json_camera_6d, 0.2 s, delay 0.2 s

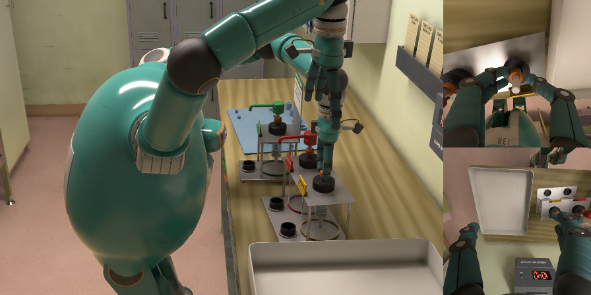R 202 -80 1136, 0 90 43, -13 -43 89, 126, tips 0 -75 146, 12 74 147, -12 74 147. L 260 57 1437, 1 91 42, -11 42 -90, 29, tips 0 24 146, 12 -23 147, -12 -23 147. Base. Camera 868, 0 -90 -43
{"right": {"position": [0.202, -0.080, 1.136], "rotation": [-0.991, 0.060, -0.120, -0.135, -0.427, 0.894], "gripper": 0.126, "thumb": [0.000, -0.075, 0.146], "index": [0.012, 0.074, 0.147], "middle": [-0.012, 0.074, 0.147]}, "left": {"position": [0.260, 0.057, 1.437], "rotation": [0.994, 0.036, -0.099, -0.105, 0.417, -0.903], "gripper": 0.029, "thumb": [0.000, 0.024, 0.146], "index": [0.012, -0.023, 0.147], "middle": [-0.012, -0.023, 0.147]}, "base": [0.000, 0.000, 0.000]}

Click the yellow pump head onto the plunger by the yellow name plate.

{"right": {"position": [0.202, -0.080, 1.136], "rotation": [-0.991, 0.060, -0.120, -0.134, -0.427, 0.894], "gripper": 0.126, "thumb": [0.000, -0.075, 0.146], "index": [0.012, 0.074, 0.147], "middle": [-0.012, 0.074, 0.147]}, "left": {"position": [0.259, 0.031, 1.426], "rotation": [0.994, 0.036, -0.099, -0.105, 0.417, -0.903], "gripper": 0.030, "thumb": [0.000, 0.023, 0.145], "index": [0.012, -0.023, 0.147], "middle": [-0.012, -0.023, 0.147]}, "base": [0.000, 0.000, 0.000]}
